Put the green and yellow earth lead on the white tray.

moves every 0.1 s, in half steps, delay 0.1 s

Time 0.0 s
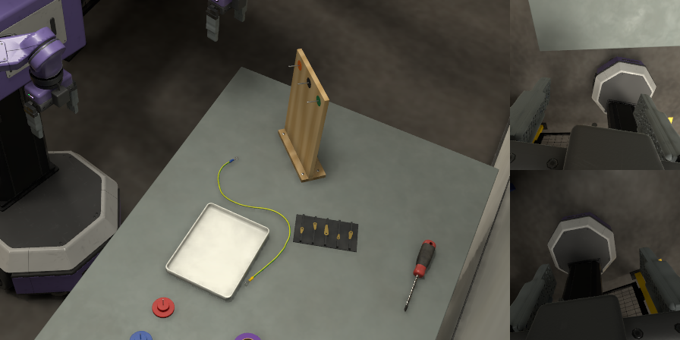C550 R414829547500600500438500422094e333776525 L508820626500600500438500422094e470781699

hold
B504500504
B515500514
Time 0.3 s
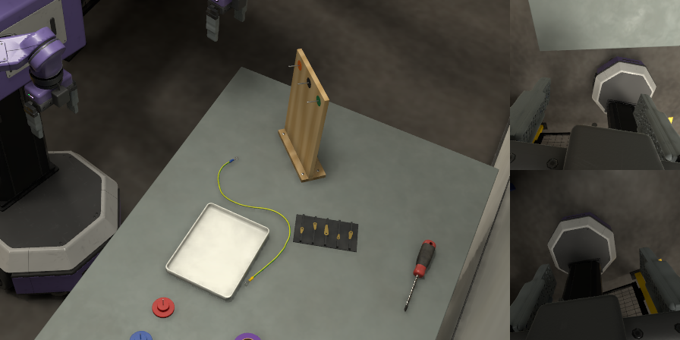C550 R414829547500600500438500422094e333776525 L508820626500600500438500422094e470781699

B530501527
L508504499 B544502540
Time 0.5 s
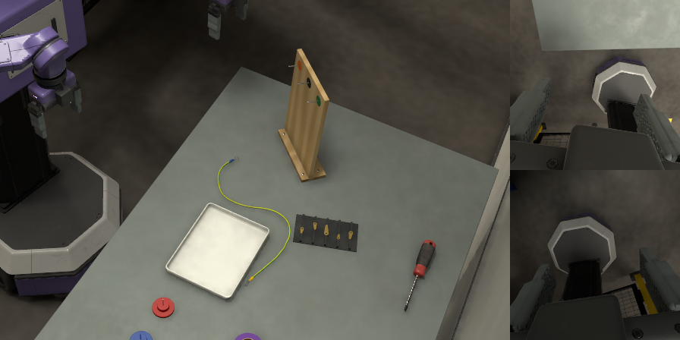C550 R418828546501600500440500420094e337776523 L510819628501600500440500420094e471781699

R511504496 B555502548
B561503553
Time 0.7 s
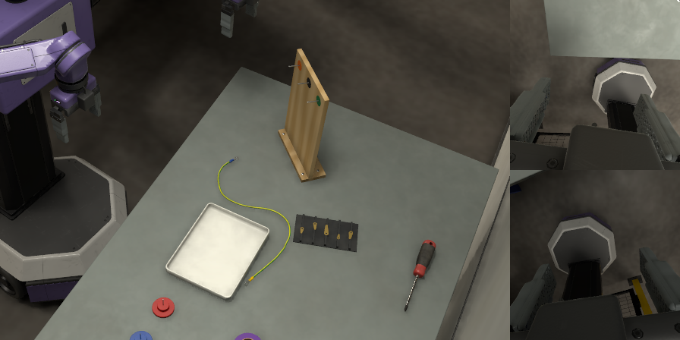C550 R428828544501600500443500418094e350776517 L516819630501600500443500418094e474781700

R502500502 B562503555
B559503553
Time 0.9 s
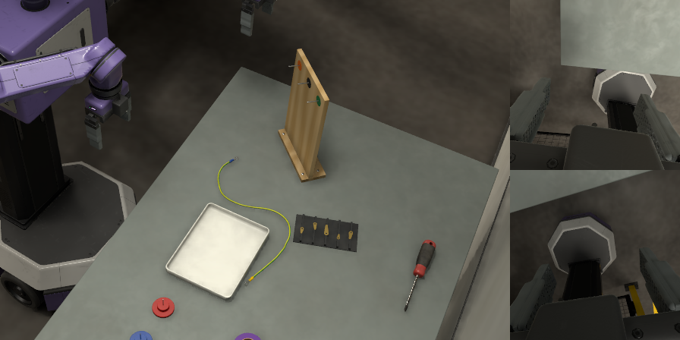C550 R451829542500600500452500413094e369776509 L531820636500600500451500413094e479781701

B552502545
B541501536
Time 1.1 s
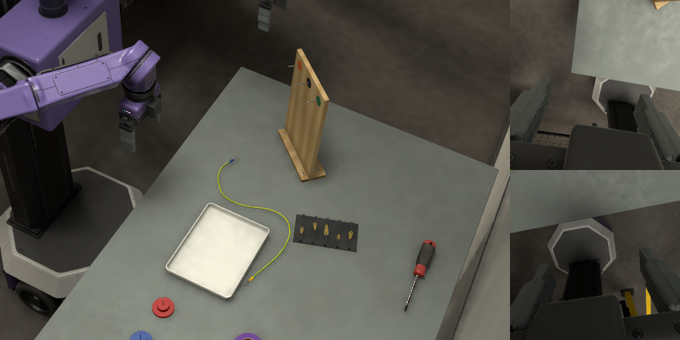C550 R468829542500600500458500409094e389776502 L540820641500600500458500409094e484781702

L496498501 B526501523
B511500510
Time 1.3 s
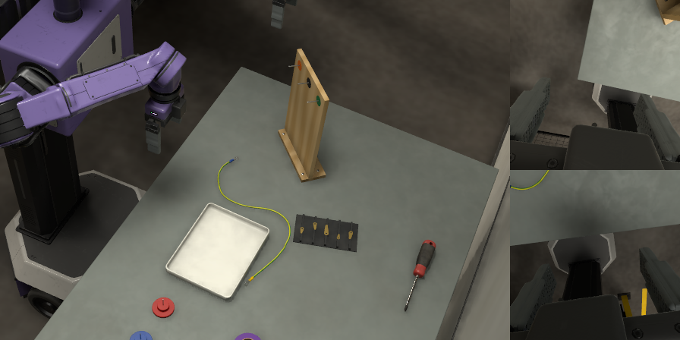C550 R479829542500600500462500407094e404776499 L547820645500600500462500407094e488781704

L490494500
R490496500
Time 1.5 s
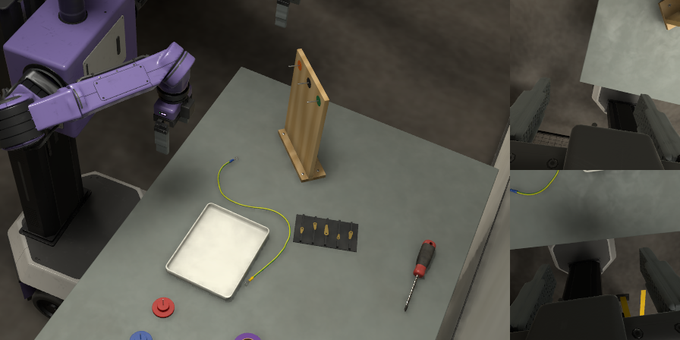C550 R481829542500600500463500407094e409776498 L548820646500600500463500407094e489781704

L498498498
hold
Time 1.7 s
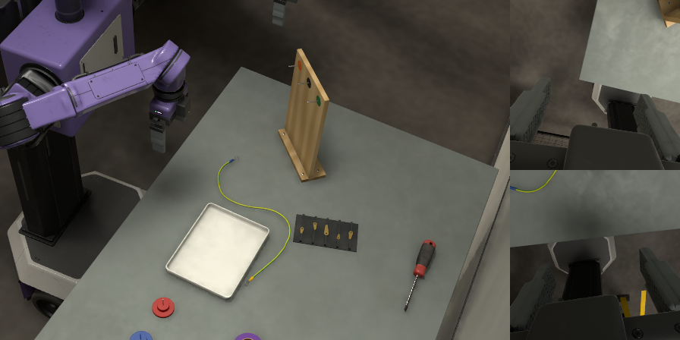C550 R479829542501600500463500407094e409776498 L546819646500600500463500407094e489781704

hold
hold
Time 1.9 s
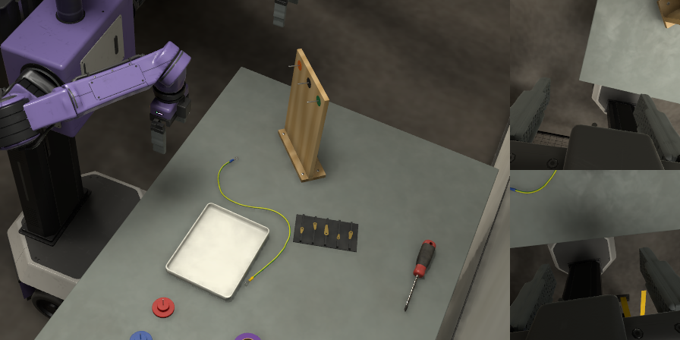C550 R480829542500600500463500407094e408776498 L547820645500600500463500407094e489781704

hold
hold
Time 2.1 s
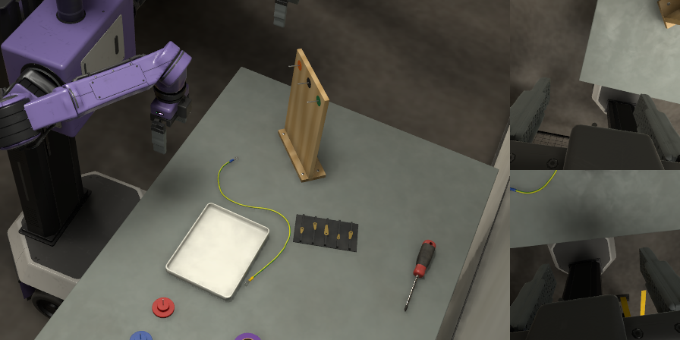C550 R480829542500600500463500407094e408776498 L547820645500600500463500407094e489781704

hold
R504502499500500500460
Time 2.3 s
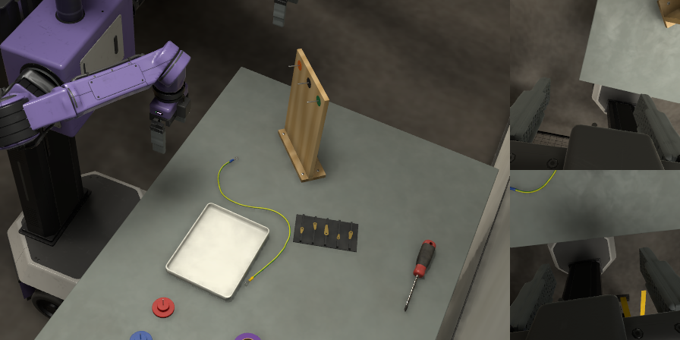C550 R480829542500600500463500407094e408776498 L547819645500600500463500407094e489781704

R518506497500500500460
R538514496500498500460
